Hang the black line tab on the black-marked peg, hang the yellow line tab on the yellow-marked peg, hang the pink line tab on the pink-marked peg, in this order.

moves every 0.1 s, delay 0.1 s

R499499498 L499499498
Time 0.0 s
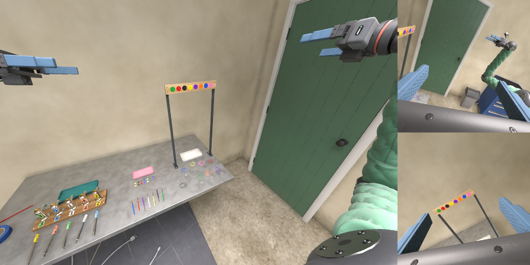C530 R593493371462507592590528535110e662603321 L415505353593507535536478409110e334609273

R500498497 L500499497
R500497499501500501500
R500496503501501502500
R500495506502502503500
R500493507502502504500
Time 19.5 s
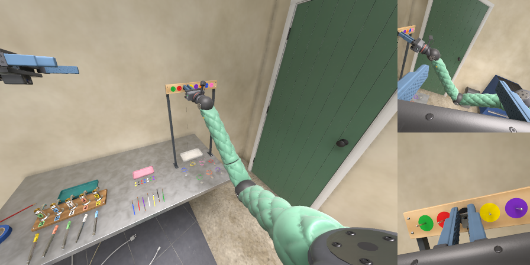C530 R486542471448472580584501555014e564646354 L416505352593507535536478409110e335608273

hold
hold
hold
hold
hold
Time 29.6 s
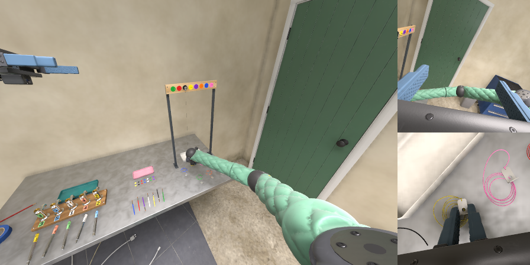C530 R496709470508589545598500483014e581636359 L416505352593507535536478409110e335608273

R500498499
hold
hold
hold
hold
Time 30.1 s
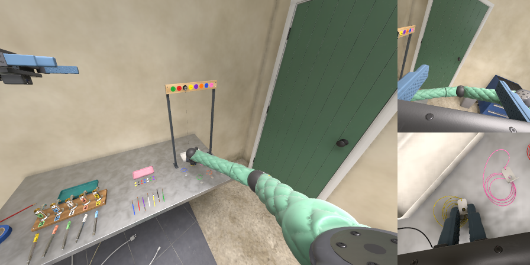C530 R496709470508589544598500483014e581636359 L416505352593507535536478409110e335608273

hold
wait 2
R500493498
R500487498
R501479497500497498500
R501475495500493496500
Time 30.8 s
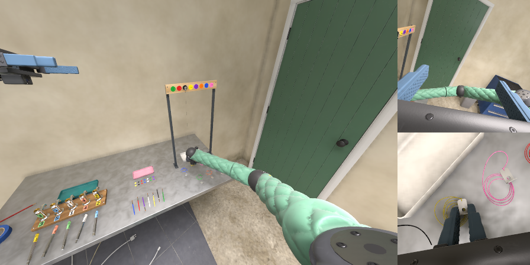C530 R497706470508589544598500483014e582635359 L416505352593507535536478409110e335608273

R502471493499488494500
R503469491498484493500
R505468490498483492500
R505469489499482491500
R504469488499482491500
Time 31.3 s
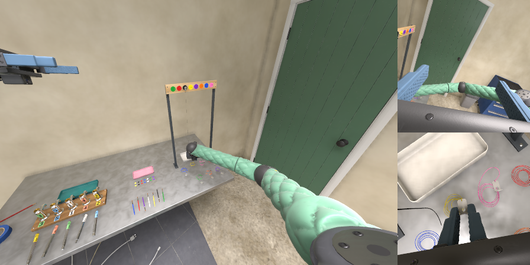C530 R498692467507589545599490504014e590628362 L416505352593507535536478409110e335608273

R505469488499482490500
R504469488499482491500
R505472489499482492500
R503471490500481494500
R504473490501481494500
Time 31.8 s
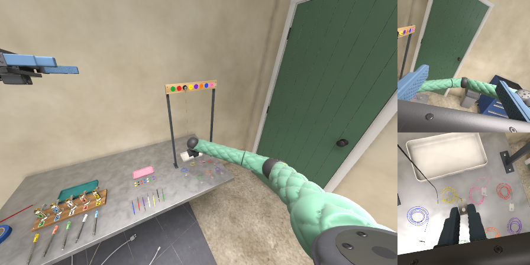C530 R500677461507589546590475535014e599619364 L416505352593507535536478409110e335608273

R503475490502481494500
R503474491502481495500
R503474491502481495500
R503474490502481494500
R503474490503481494500
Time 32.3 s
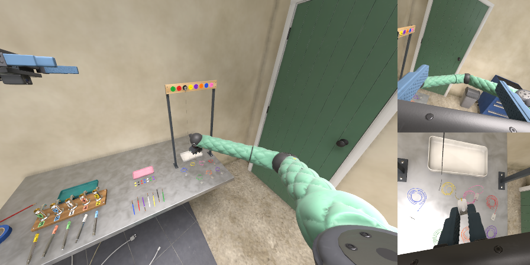C530 R502664457500587549570465562014e609610364 L416505352593507535536478409110e335608273

R502474490503481494500
R503473491503481494500
R502473491503482494500
R503473491504482494500
R503472490504481494500
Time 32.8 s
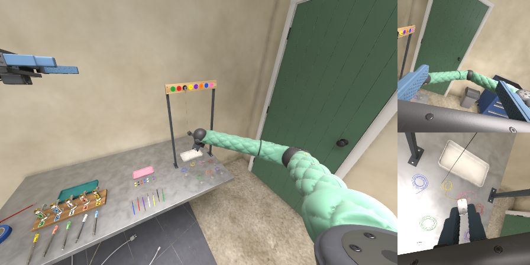C530 R504651453492585552541455579014e618602363 L416505352593507535536478409110e335608273

R503472491504482493500
R502472491505482493500
R502472492505482493500
R503472492505482493500
R503471492505482493500
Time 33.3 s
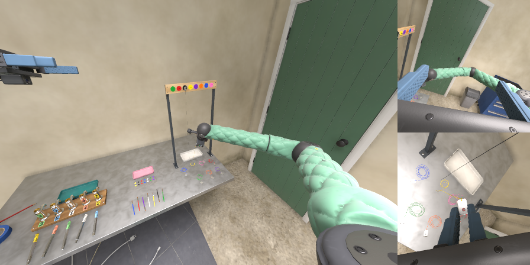C530 R505638449485582555508445583014e625593362 L416505352593507535536478409110e335608273

R502469492506482493500
R502470492506483493500e512482497
R501469492507483493500e512481497
R502469493507483492500
R502469493507483492500
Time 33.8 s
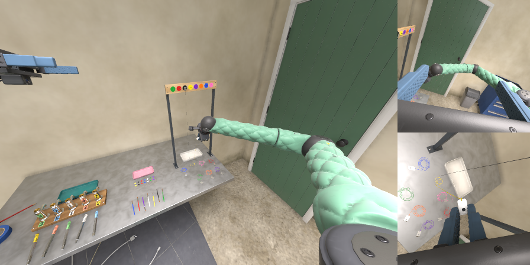C530 R507623445477578558475438574014e632584360 L416505352593507535536478409110e335608273

R501468494507483492500
R501468494507483492500
R501466494508483491500
R501466495509484491500
R501466496509485491500
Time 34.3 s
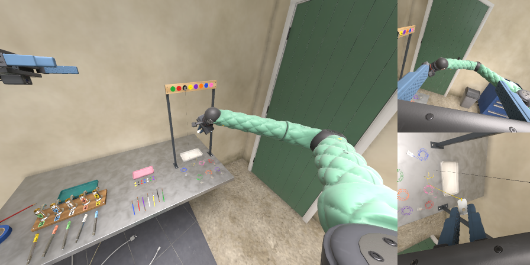C530 R508607443471575560445436554014e637576358 L416505352593507535536478409110e335608273

R500466497509485491500
R500464497509485491500
R500464498510485491500
R499464499510486490500
R499463500511486490500e501486500
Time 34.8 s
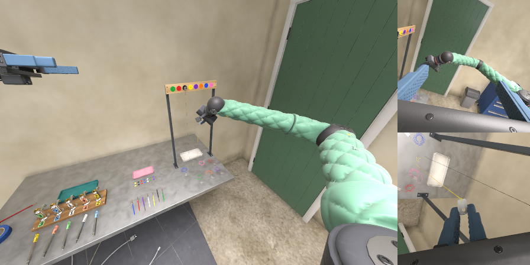C530 R508590442467570563424440527014e639570357 L416505352593507535536478409110e335608273

R498463501511486489500e500486501
R498463503511487489500e501486501
R497463504511487489500
R497462506511488489500
R497464507511489489500
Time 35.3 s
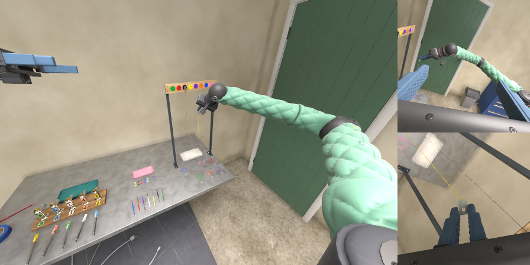C530 R507571444464565567411455496014e639561358 L416505352593507535536478409110e334608273

R495464508512489488500
R494464510512489488500
R493465512512489487500
R492467515512490487500
R491469518512491487500
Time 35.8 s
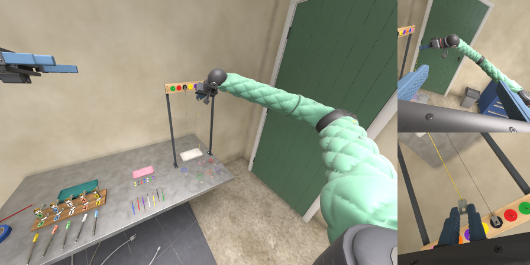C530 R506553450463559572407478471014e635555361 L416504352593507535536478409110e334608273

R488474521510492489500
R488478524508494491500e482489511
R487487523505497495500
R489494521
R490500515
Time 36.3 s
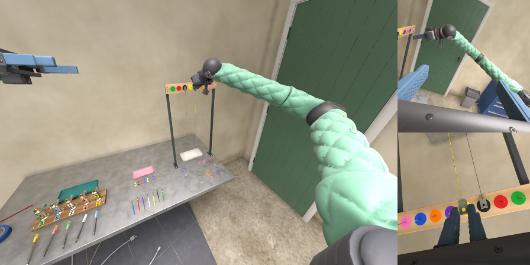C530 R501542462464555576409500458014e626550367 L416505352593507535536478409110e335608273

R493499510
R495500506
R496500503
R498499501
hold
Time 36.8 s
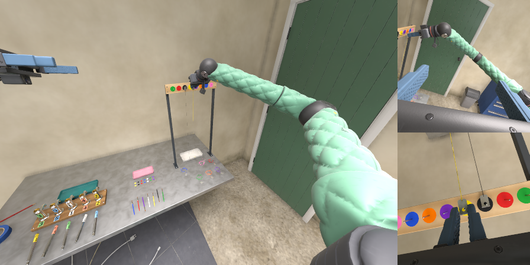C530 R497543468464554576409500458014e622550369 L416505352593507535536478409110e335608272

hold
R499499498
R499499498
hold
hold
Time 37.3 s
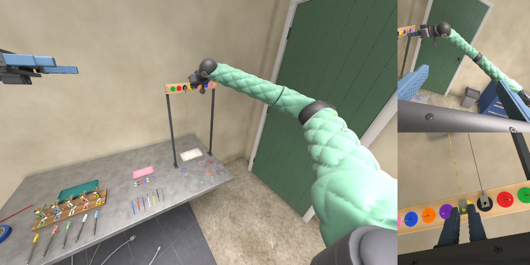C530 R497543468465554576409500458014e622550370 L416505352593507535536478409110e335608273

hold
hold
hold
R498499500500499500500
R497499503
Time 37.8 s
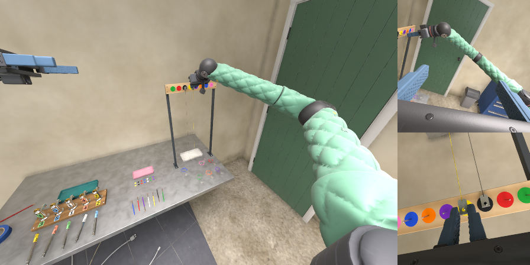C530 R497543468465554576409500458014e622550369 L416505352593507535536478409110e335608272

R496500504
R496500504
R497499503
R497499503
R496499503
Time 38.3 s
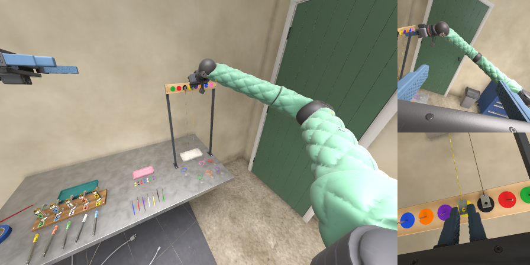C530 R496543471464554576410500457014e620550370 L416505352593507535536478409110e335608272

R496500503
R496500503
R496500504
R496500504
R497500504
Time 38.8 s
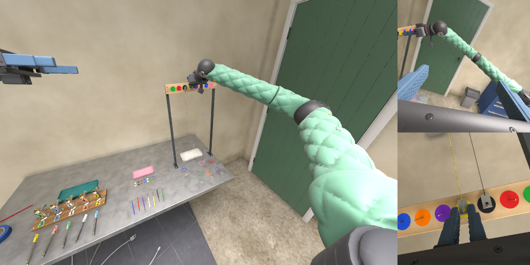C530 R495543474464554576410500457014e618551372 L416505352593507535536478409110e335608272

R498500501
hold
hold
hold
hold
hold
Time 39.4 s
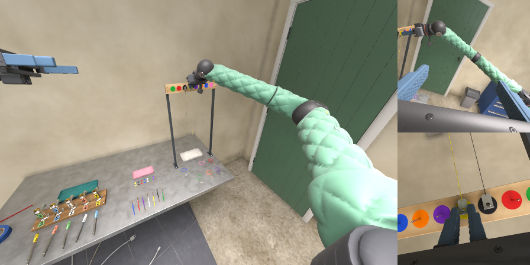C530 R494544475464554576410500457014e617551372 L416505352593507535536478409110e335608272

R499498498500500500514
hold
hold
R499499498
R500499497
R502499493
